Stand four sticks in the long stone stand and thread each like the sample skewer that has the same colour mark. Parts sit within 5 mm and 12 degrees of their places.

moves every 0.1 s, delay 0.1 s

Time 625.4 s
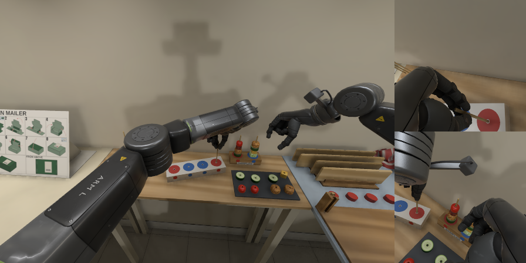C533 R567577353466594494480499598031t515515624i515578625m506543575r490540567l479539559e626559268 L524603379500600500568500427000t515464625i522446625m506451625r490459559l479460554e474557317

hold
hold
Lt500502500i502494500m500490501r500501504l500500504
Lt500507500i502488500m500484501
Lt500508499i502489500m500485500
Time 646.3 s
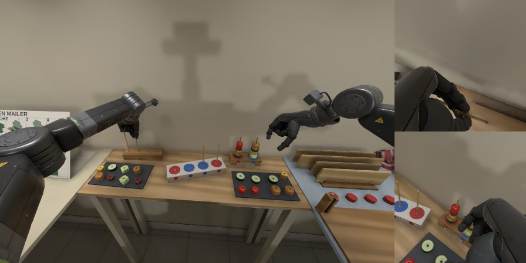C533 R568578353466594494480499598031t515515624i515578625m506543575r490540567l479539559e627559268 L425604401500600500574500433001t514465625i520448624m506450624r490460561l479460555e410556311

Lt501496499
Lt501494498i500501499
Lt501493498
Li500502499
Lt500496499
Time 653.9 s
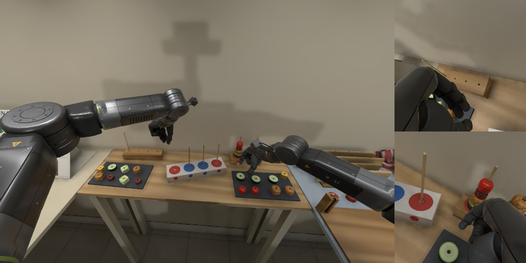C533 R550622363466594498495500600037t515511624i515583625m506543575r490540567l479539559e617577277 L462594381500600500574500433008t514471624i521446625m506450625r490460561l479460555e418543313

R500504499 L448498519
L447497520
L447498520
L447498520
L448498520
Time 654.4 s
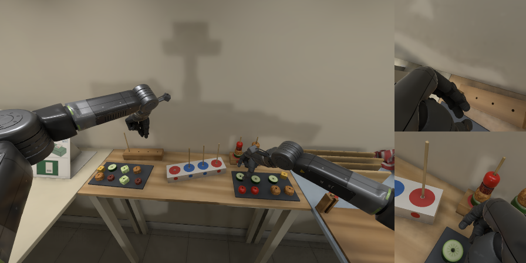C533 R550624363466594498495500600037t515511624i515583625m506543575r490540567l479539559e617578277 L436594391500600500574500433008t514471624i521446625m506450625r490460561l479460555e408546309

L449496519e493503497
L451495518e496499497
L460496513e498500499
L473498508
L488499503
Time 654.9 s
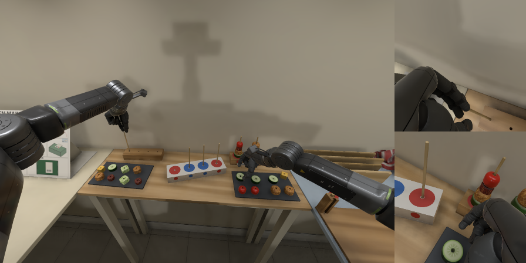C533 R550624363466594498495500600037t515511624i515583625m506543575r490540567l479539559e617578277 L412593400500600500574500433008t514471624i521446625m506450625r490460561l479460555e405547307

hold
L501498499
hold
hold
hold
hold
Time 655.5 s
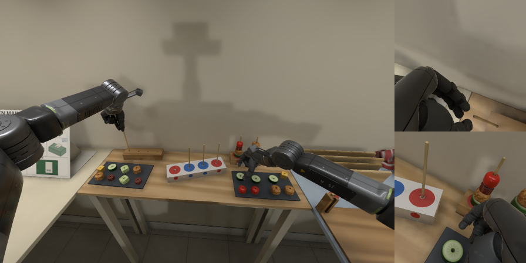C533 R550624363466594498495500600037t515511624i515583625m506543575r490540567l479539559e617578277 L410593401500600500574500433008t514471624i521446625m506450625r490460561l479460555e405547307

R501499499 L502498499
hold
L502498498
hold
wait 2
L502507501
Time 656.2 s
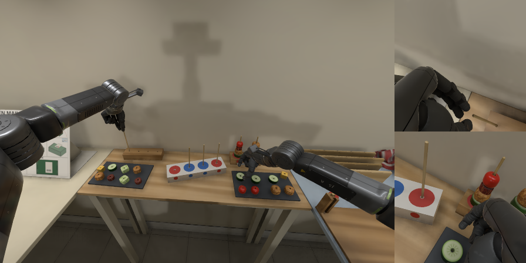C533 R550624363466594498495500600037t515511624i515583625m506543575r490540567l479539559e617578277 L411593401500600500574500433008t514471624i521446625m506450625r490460561l479460555e405547307

L503515503
L504521502
L503521500
L503518496
L503513494
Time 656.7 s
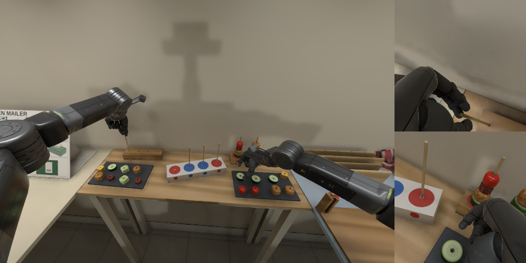C533 R550624363466594498495500600037t515511624i515583625m506543575r490540567l479539559e617578277 L412602401500600500574500433008t514471624i521446625m506450625r490460561l479460555e406551308

L503505495
hold
L501499499
hold
hold
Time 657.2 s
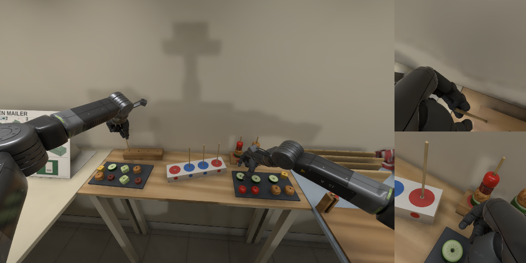C533 R550624363466594498495500600037t515511624i515583625m506543575r490540567l479539559e617578277 L413604401500600500574500433008t514471624i521446625m506450625r490460561l479460555e405552308

Lt499499501
hold
hold
Lt500497500
Lt501497500
Lt501496500
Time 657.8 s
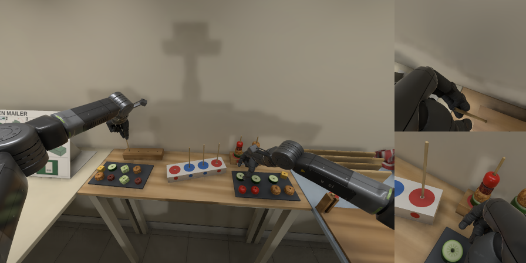C533 R550624363466594498495500600037t515511624i515583625m506543575r490540567l479539559e617578277 L413604401500600500574500433005t513468625i521446625m506450625r490460561l479460555e405552308

Lt501496500
Lt501495500
Lt501495499
Lt501495499
hold
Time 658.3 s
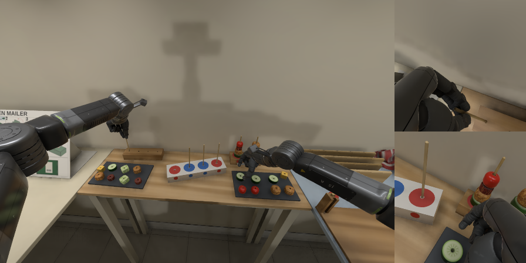C533 R550624363466594498495500600037t515511624i515583625m506543575r490540567l479539559e617578277 L413604401500600500574500433000t515462624i521446625m506450625r490460561l479460555e405552308

Lt501495499
Lt501493498
L500495498t501495498i500501499
L499488498
L499478498
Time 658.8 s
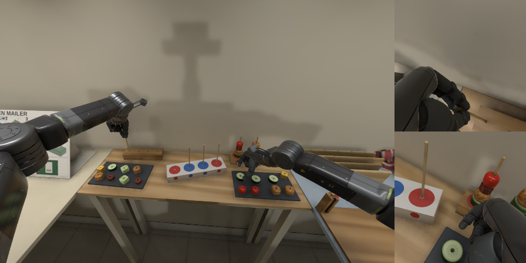C533 R550624363466594498495500600037t515511624i515583625m506543575r490540567l479539559e617578277 L413602401500600500574500433000t515458623i521445625m506450625r490460561l479460555e405551308

L500470498
L509470493t500498500e502484499
L525477485
L540488477
L548496473
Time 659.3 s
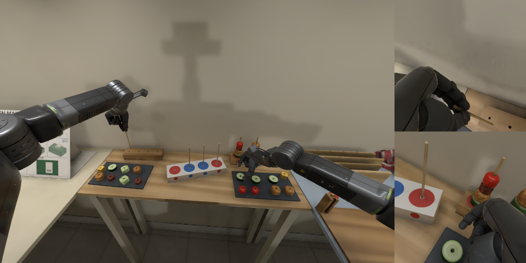C533 R550624363466594498495500600037t515511624i515583625m506543575r490540567l479539559e617578277 L421592396500600500574500433000t515458624i521445625m506450625r490460561l479460555e405546307

L552499471
L552500470e509493504
L553500470
L554500469
L553501470
